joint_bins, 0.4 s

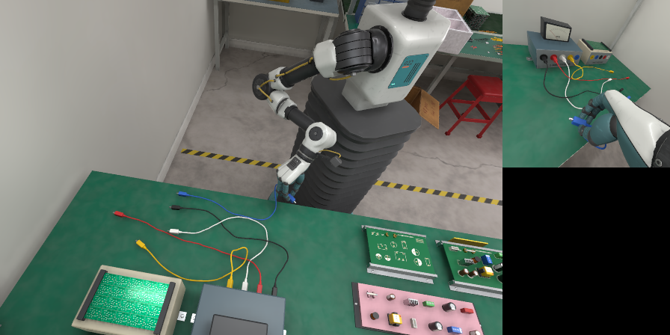R joints -46 26 142 -22 -88 105, 194 -375 126, 22 2 -97, 17 -98 2, 7, tips 15 37 124, 24 59 125, 5 58 125, -10 44 56, -22 42 51. Torso joints 373. Base. Camera 588 -706 870, -57 25 -78, 31 95 8

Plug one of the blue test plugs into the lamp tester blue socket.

131 124 128 127 127 123 0 127 125 129 129 130 129 128 129 129 128 128 128 128 128 128 128 116 109 120
